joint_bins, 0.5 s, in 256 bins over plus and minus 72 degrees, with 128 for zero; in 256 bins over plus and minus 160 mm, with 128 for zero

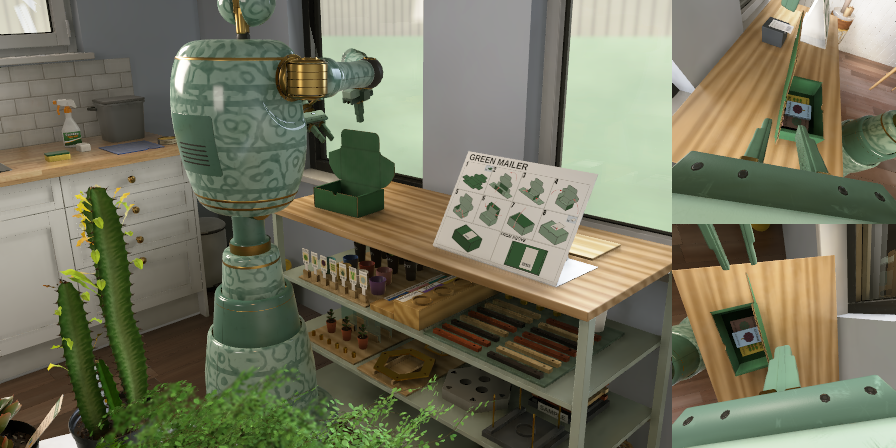R joints 90 -4 -83 51 106 -99 -3, 584 46 310, 21 9 -97, 98 -5 21, 0. L joints 61 33 -51 53 137 -98 -55, 565 197 228, -3 -77 -64, -100 4 -1, 34. Torso joints 432. Base. Camera -1194 -1477 677, 69 65 -31, 67 -74 -4

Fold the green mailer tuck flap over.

124 126 127 125 123 133 125 1 125 125 128 127 124 133 125 79 128 128 128 128
